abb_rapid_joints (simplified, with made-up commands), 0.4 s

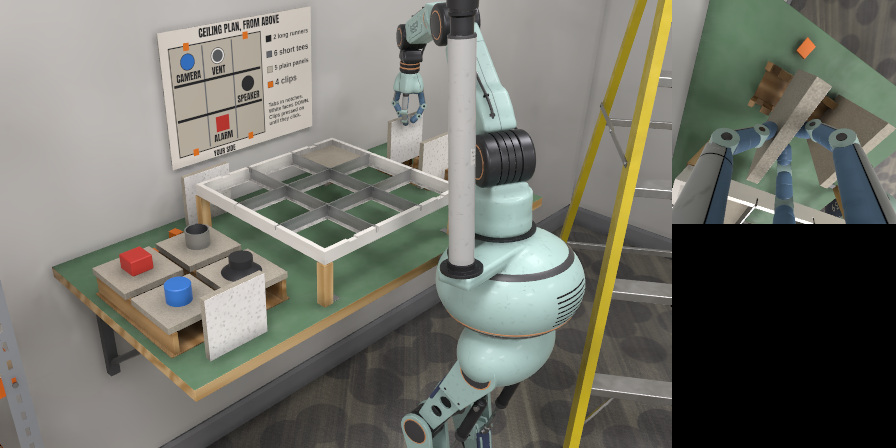R joints 31 41 68 4 66 147, 523 -319 173, 0 0 -100, -100 0 0, 20, tips 0 -17 146, 15 10 145, -16 10 146. Torso joints 303. Base. Camera -790 1264 891, 63 -62 -47, -70 -72 0
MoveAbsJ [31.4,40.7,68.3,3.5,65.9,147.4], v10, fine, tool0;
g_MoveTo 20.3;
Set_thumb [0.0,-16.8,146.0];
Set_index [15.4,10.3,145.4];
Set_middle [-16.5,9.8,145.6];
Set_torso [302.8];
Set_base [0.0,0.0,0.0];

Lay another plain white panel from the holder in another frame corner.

MoveAbsJ [34.4,33.2,73.3,11.3,72.7,130.0], v200, fine, tool0;
g_MoveTo 5.2;
Set_thumb [0.0,-4.5,139.9];
Set_index [11.1,1.8,141.7];
Set_middle [-12.4,0.9,141.9];
Set_base [0.0,-0.1,0.0];
